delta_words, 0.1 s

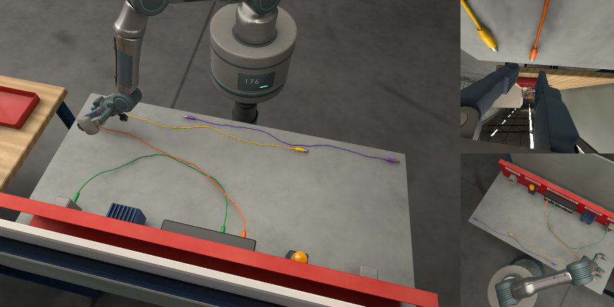R -529 989 729, -78 61 11, -28 -20 -94, 34. Base. Camera 1917, 2 86 50, 100 -2 0

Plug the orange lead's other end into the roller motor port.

R left 11 down 18 away 4 tipaway 0 close 13 B500500500
